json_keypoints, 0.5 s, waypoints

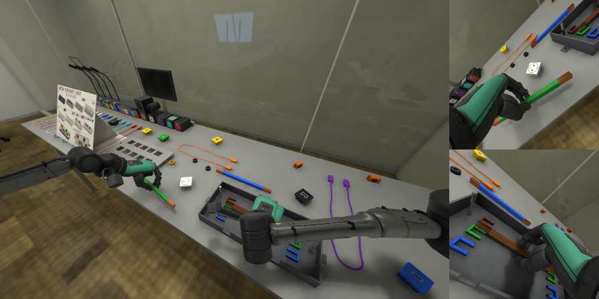R 408 -68 822, 14 -6 -99, 91 -40 15, 25, tips 15 27 124, 24 67 125, 6 68 126, -10 40 66, -21 39 60. L 479 304 851, 0 -1 -100, -83 55 0, 3, tips 15 -38 123, 23 -56 125, 6 -56 124, -10 -43 56, -22 -42 51. Base. Head 5 29. Camera 159 9 1280, 79 8 -61, 9 -100 -1
{"right": {"points": [391.0, -61.5, 940.6, 387.6, -59.4, 818.5, 428.7, -77.3, 825.5], "thumb": [14.8, 26.9, 124.3], "index": [23.5, 67.2, 125.2], "middle": [5.9, 67.5, 125.6], "ring": [-9.7, 40.5, 65.9], "little": [-21.1, 38.8, 60.1]}, "left": {"points": [478.9, 305.5, 970.7, 469.3, 310.7, 850.6, 488.3, 298.2, 850.7], "thumb": [15.5, -38.0, 123.0], "index": [23.5, -55.7, 125.1], "middle": [5.6, -55.6, 124.4], "ring": [-9.9, -43.0, 55.5], "little": [-21.9, -42.2, 50.8]}, "base": [0.0, 0.0, 0.000], "head": [0.095, 0.500]}

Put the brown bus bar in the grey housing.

{"right": {"points": [396.3, -64.4, 942.1, 392.6, -62.6, 820.0, 434.6, -80.9, 827.2], "thumb": [14.7, 26.4, 124.8], "index": [23.5, 67.3, 125.2], "middle": [5.9, 68.0, 125.6], "ring": [-9.7, 40.5, 65.5], "little": [-20.9, 38.7, 60.1]}, "left": {"points": [479.4, 305.2, 971.3, 470.9, 309.8, 851.3, 487.6, 298.8, 851.3], "thumb": [25.4, -88.2, 84.9], "index": [16.8, -24.7, 106.1], "middle": [4.5, -27.0, 103.6], "ring": [-10.2, -42.4, 56.1], "little": [-21.4, -41.7, 51.2]}, "base": [0.1, 0.0, 0.000]}
